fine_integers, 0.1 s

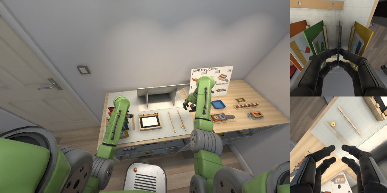R 541 -271 176, 0 0 -100, 46 89 0, 15, tips 18 -16 147, 18 15 146, -18 15 146, -18 -15 146. L 368 247 114, -13 28 -95, -96 -26 6, 0, tips 18 6 146, 18 -8 146, -18 -7 146, -18 5 146. Base. Head 7 51. Camera 109 9 794, 63 8 -77, 12 -99 0
54072,-27085,17568,-7499,-30470,-37,1496,1842,-1550,14656,1842,1546,14618,-1842,1512,14623,-1842,-1509,14642,36773,24749,11447,-23494,18192,4143,0,1830,640,14643,1842,-817,14586,-1842,-715,14582,-1842,520,14564,0,0,0,1251,8825

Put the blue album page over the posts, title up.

54089,-27092,17552,-7498,-30465,-25,1584,1842,-1559,14619,1842,1580,14630,-1842,1578,14616,-1842,-1557,14611,36780,24720,12199,-23511,18174,4142,0,1829,-1598,13380,1842,2102,12762,-1842,2267,12693,-1842,-2257,12773,12,6,1,1251,8825
